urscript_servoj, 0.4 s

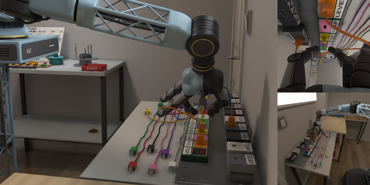R joints 59 85 74 71 136 -72 2, 808 -215 101, 3 56 -83, -100 4 -1, 28, tips 0 -27 175, 30 123 159, 0 25 178, -30 122 160. Torso joints 597. Base. Camera 799 -1277 394, -17 96 -22, 98 17 0
servoj([1.0354, 1.4763, 1.2856, 1.2476, 2.3691, -1.2483, 0.0380])
rq_move(208)
set_thumb([0.000, -0.027, 0.175])
set_index([0.030, 0.123, 0.159])
set_middle([0.000, 0.025, 0.178])
set_ring([-0.030, 0.122, 0.160])
set_torso([0.597])
set_base([0.000, 0.000, 0.0000])

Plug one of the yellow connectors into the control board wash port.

servoj([1.0667, 1.3772, 1.3405, 1.3186, 2.4172, -1.3031, 0.0956])
rq_move(209)
set_thumb([0.000, -0.027, 0.176])
set_index([0.030, 0.126, 0.155])
set_ring([-0.030, 0.125, 0.157])
